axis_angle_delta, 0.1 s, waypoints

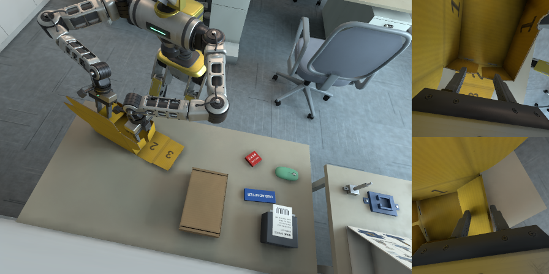R 438 -96 78, 35 1 -94, 1 -100 -1, 45. L 436 120 91, 1 0 -100, -100 1 -1, 61. Base. Camera 727 512 916, -45 -16 -88, -49 87 9

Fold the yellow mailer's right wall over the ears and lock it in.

right position: 0.0 -0.3 -2.0; rotation: 0.99 0.16 0.03 1.3; gripper: 4.5
left position: -0.3 0.1 -1.2; rotation: 0.11 0.93 0.36 0.9; gripper: 6.2
base: 0.0 0.0 0.0
